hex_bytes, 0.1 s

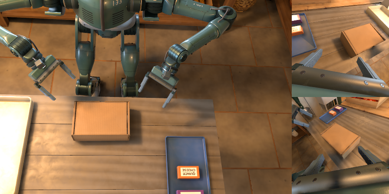R -243 986 506, 65 64 -41, -55 2 -84, 108. L 122 1021 493, -40 72 -58, -82 0 57, 110. Base. Camera 1176, 8 90 43, 100 -9 0

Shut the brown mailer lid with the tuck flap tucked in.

done
